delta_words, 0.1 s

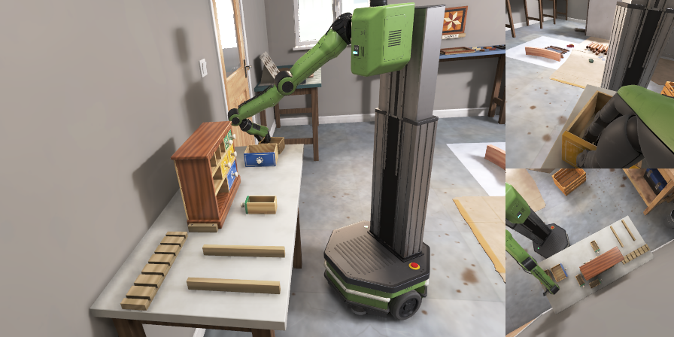R -13 619 1643, 9 90 43, 98 -2 -18, 2, tips 16 37 124, 20 54 125, 4 53 125, -13 50 121. Base. Camera 663, -5 42 91, 99 11 0

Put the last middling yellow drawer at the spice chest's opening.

R left 1 up 2 near 1 tipaway 0 close 2t503533484i499480490m502491496r501496498
